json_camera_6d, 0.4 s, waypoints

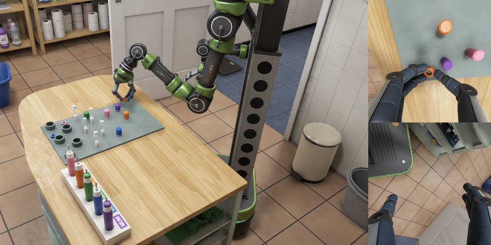R 73 -215 2070, -42 70 57, -90 -41 -16, 126, tips 0 -75 146, 12 74 147, -12 74 147. L -278 -117 1687, -6 80 59, -90 21 -38, 12, tips 0 16 145, 12 -13 146, -12 -12 146. Base. Camera 1806, 6 -80 -59
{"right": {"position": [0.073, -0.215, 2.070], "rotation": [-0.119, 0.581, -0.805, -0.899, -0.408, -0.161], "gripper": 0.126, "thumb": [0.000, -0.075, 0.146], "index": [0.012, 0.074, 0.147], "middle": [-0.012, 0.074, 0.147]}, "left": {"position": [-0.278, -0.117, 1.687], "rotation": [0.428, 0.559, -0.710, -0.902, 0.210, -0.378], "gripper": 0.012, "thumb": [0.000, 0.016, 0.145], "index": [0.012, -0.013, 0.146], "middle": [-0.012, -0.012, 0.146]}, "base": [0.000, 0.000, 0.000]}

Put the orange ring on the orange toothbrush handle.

{"right": {"position": [0.073, -0.215, 2.070], "rotation": [-0.119, 0.582, -0.805, -0.899, -0.408, -0.162], "gripper": 0.126, "thumb": [0.000, -0.075, 0.146], "index": [0.012, 0.074, 0.147], "middle": [-0.012, 0.074, 0.147]}, "left": {"position": [-0.294, -0.101, 1.527], "rotation": [0.601, 0.502, -0.622, -0.797, 0.316, -0.514], "gripper": 0.000, "thumb": [0.000, 0.012, 0.143], "index": [0.012, -0.009, 0.145], "middle": [-0.012, -0.009, 0.145]}, "base": [0.000, 0.000, 0.000]}
